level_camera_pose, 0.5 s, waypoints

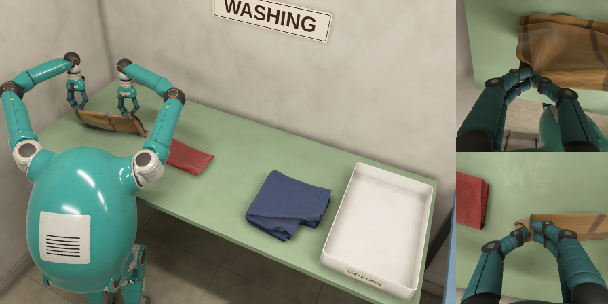R -434 1145 1571, -3 99 -15, -98 0 18, 0, tips 0 -11 145, 12 5 146, -12 8 146. L -683 1148 1622, -2 99 -16, 98 -1 -19, 0, tips 0 7 146, 12 -8 147, -12 -7 146. Base. Camera 1297, 2 66 75, 100 -3 0
R392786643497599485402500518000t500500500i500500500m500500500 L329787655498599484598499481000t500500500i500500500m500500500 B500500500

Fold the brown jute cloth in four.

R389791631497599484402500518000t500517492i500486493m500486494 L327791643498599484598499481000t500480489i500515493m500513494
